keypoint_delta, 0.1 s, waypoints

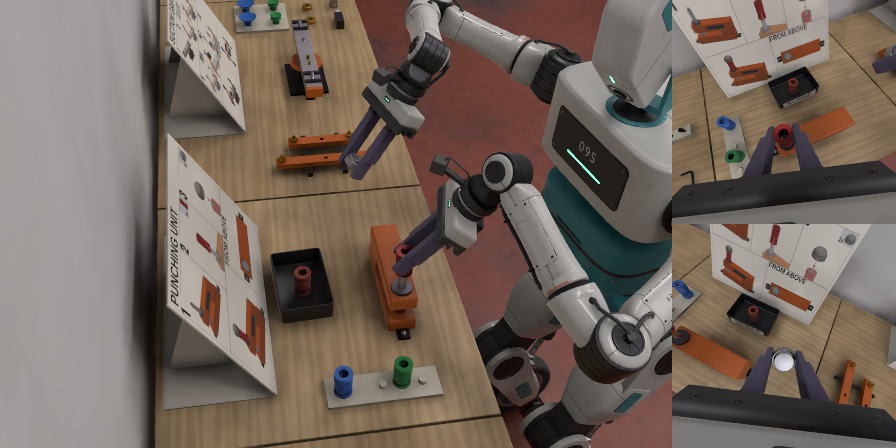R 46 963 1173, -51 84 -21, -46 -6 88, 39. L 129 985 945, -56 82 7, 11 0 99, 31. Base. Camera 1146, 1 69 72, 100 -1 0

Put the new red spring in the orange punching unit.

R500499500498500509506502491 L500534501498500488502500508 B500500500
